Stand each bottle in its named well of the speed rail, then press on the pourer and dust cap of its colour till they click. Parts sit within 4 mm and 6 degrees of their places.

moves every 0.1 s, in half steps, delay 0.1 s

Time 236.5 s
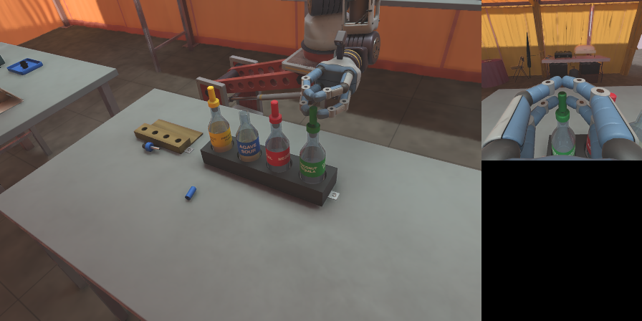C541 R525585389446502416416500554000t518494646i518507646m482514647r482487647e559496474

hold
hold
hold
Rt500498500i500500499m500498499r500502499
Rt500491500i500507500m500503499r500497499
Rt500487500i500512500m500506500r500493500
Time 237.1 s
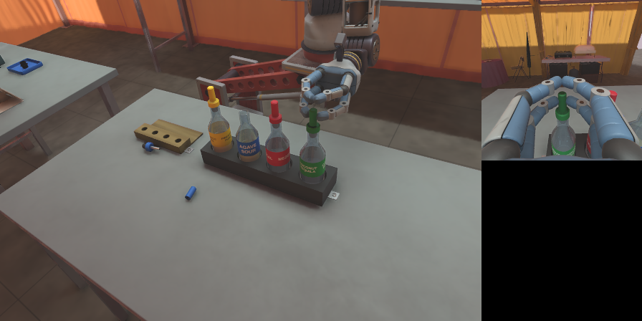C541 R525586389446502416416500554000t518493646i518508646m482514647r482487647e559497474

Rt500488500i500512501m500506500r500493500
hold
hold
hold
R500498500
R497488499498500501500
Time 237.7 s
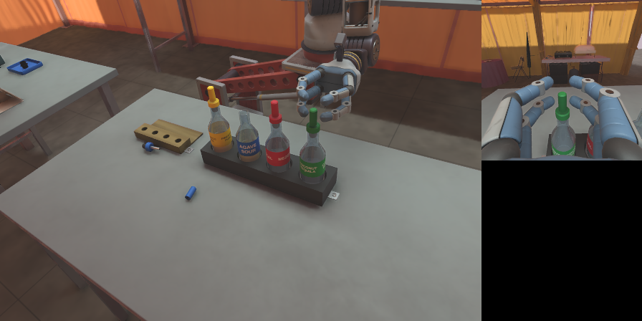C541 R525586389446502416416500554024t518480646i518520646m482520646r482480646e559497474

R497478499497500503500
R497470499
R500470496
R506476493
R515486488
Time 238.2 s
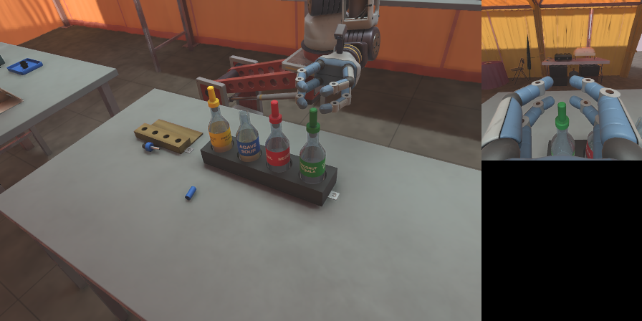C541 R525580388446500416416500554024t518480646i518520647m482520646r482480646e559494477

R518494487
R517502487
R511506494
R503508497
R500512500
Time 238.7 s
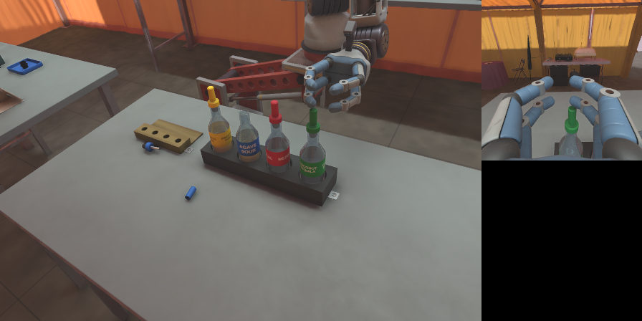C541 R528579385446500416416500554024t518480646i518520647m482520646r482480646e561494477

R500514500
R500518500
R500522500
R500526500m500499500
R500530500
